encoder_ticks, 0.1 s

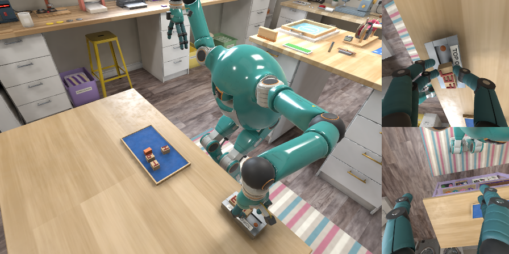R joints 49 144 28 109 -25 103 138, 292 -230 303, 0 0 -100, 0 100 0, 126, tips 0 -75 146, 12 74 147, -12 74 147. L joints 118 101 -84 76 -74 103 -8, 470 537 65, -20 -3 -98, 96 -19 -19, 28, tips 0 23 145, 12 -27 147, -12 -18 147. Torso joints 300. Base. Camera 807 711 686, -41 -63 -66, -85 53 3
2610,3690,2364,3293,1768,3218,3617,126,0,-75,146,12,74,147,-12,74,147,3393,3196,1095,2914,1204,3224,1956,28,0,23,145,12,-27,147,-12,-18,147,300,0,0,2048

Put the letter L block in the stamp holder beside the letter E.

2609,3690,2364,3293,1767,3218,3616,126,0,-75,146,12,74,147,-12,74,147,3392,3191,1096,2919,1202,3231,1942,14,0,17,144,12,-27,147,-12,-9,144,300,0,0,2048
